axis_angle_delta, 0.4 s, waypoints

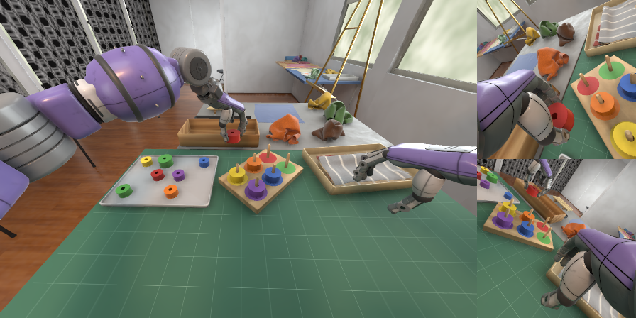R 433 -274 123, 16 7 -98, 92 36 18, 60, tips 15 9 125, 21 84 125, 4 84 125, -13 85 122. L 668 17 120, 0 0 -100, -69 72 0, 41, tips 15 -18 124, 24 -72 125, 6 -74 125, -10 -42 56. Base. Head 0 37. Camera 219 0 363, 80 0 -60, 0 -100 0

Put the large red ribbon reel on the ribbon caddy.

right position: 0.0 0.0 -0.1; thumb: 0.0 0.0 0.0; index: 0.0 0.0 0.0; middle: 0.0 0.0 0.0; ring: 0.0 0.0 0.0
left position: 0.5 -12.3 -1.0; rotation: -0.36 -0.86 0.36 0.2; gripper: 2.6; thumb: 0.1 -1.5 -0.3; index: -0.1 0.7 -0.1; middle: 0.0 0.7 -0.2; ring: 0.0 0.0 0.0
base: 0.0 0.0 0.0
head: 0.1 0.0
